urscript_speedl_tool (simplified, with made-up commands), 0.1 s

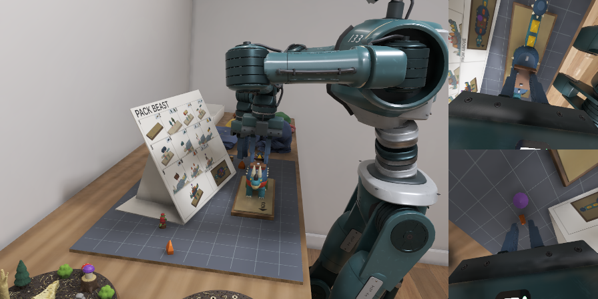R 90 401 1354, 1 100 0, -50 0 -87, 22. L 121 336 1106, -1 100 1, 99 1 -13, 28. Base. Camera 461, 2 28 96, 100 -7 0

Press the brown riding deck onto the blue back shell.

right: speedl(in_tool([0.000, 0.000, 0.000, 0.00, 0.00, 0.00]), a=5)
right: rq_move(205)
left: speedl(in_tool([0.000, 0.000, 0.036, 0.00, 0.00, 0.00]), a=5)
left: rq_move(194)
set_base([0.000, 0.000, 0.00])
